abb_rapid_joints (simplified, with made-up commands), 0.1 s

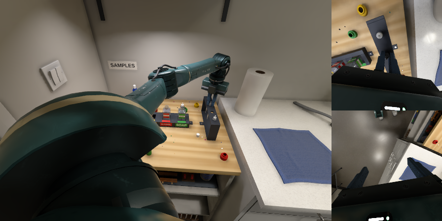R joints 123 33 -95 101 -60 98 -111, 401 -111 1240, 0 0 -100, 0 100 0, 110. L joints 76 46 -66 44 -106 92 21, 571 482 999, -1 0 -100, 44 -90 0, 12. Torso joints 475. Base. Head 60 38. Camera 73 75 1416, 40 68 -61, 87 -50 0
T_ROB_R: MoveAbsJ [123.1,33.0,-94.8,100.8,-60.2,97.7,-111.1], v10, fine, tool0;
T_ROB_R: g_MoveTo 110.0;
T_ROB_L: MoveAbsJ [75.9,45.8,-66.5,43.6,-106.4,92.3,21.4], v10, fine, tool0;
T_ROB_L: g_MoveTo 11.7;
Set_torso [475.2];
Set_base [0.0,0.0,0.0];
Set_head [60.0,37.7];

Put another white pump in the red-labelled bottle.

T_ROB_L: MoveAbsJ [76.4,45.9,-66.5,43.9,-106.5,92.8,21.5], v20, fine, tool0;
T_ROB_L: g_MoveTo 8.9;
Set_base [-0.1,0.0,0.0];
